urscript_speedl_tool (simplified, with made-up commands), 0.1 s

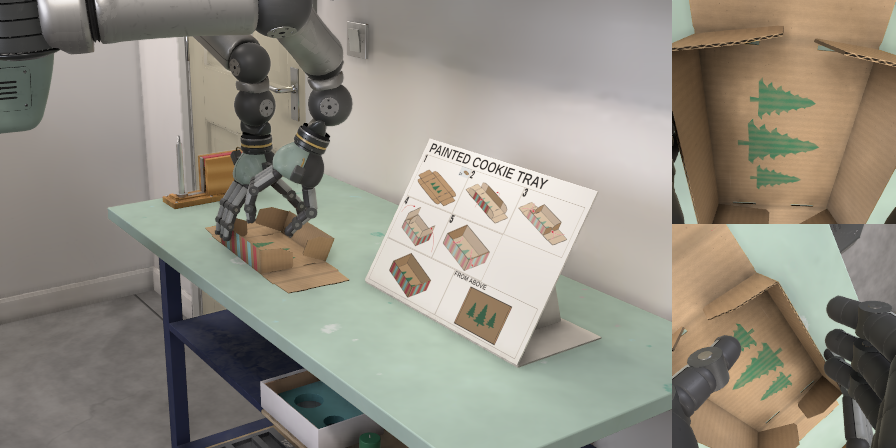R -117 533 1591, -45 89 -3, -89 -45 -4, 57, tips 0 -39 145, 23 36 147, 0 36 147, -23 35 146. L -149 585 1718, 1 100 0, 87 -1 49, 126, tips 0 92 134, 23 -76 145, 0 -76 145, -23 -79 143. Base. Camera 628, 0 32 95, 100 0 0

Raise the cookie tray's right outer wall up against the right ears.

right: speedl(in_tool([0.026, -0.052, -0.028, -0.22, -0.36, 0.55]), a=5)
right: rq_move(142)
right: set_thumb([0.000, 0.024, -0.003])
right: set_index([0.000, 0.000, 0.000])
right: set_middle([0.000, 0.000, 0.000])
right: set_ring([0.000, 0.000, 0.000])
left: speedl(in_tool([0.000, 0.000, 0.000, 0.00, 0.00, 0.00]), a=5)
left: rq_move(0)
left: set_thumb([0.000, 0.000, 0.000])
left: set_index([0.000, 0.000, 0.000])
left: set_middle([0.000, 0.000, 0.000])
left: set_ring([0.000, 0.000, 0.000])
set_base([0.000, 0.000, 0.00])
